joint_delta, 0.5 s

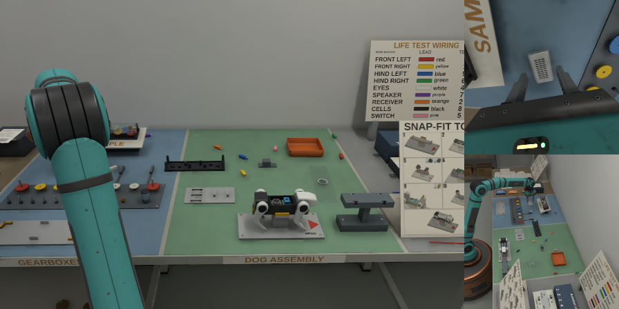R joints -45 20 87 0 74 -81, 617 554 47, 0 0 -100, -81 -58 0, 57. Camera -208 -238 616, 84 24 -48, 27 -96 0

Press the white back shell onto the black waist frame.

R500506525500470500500
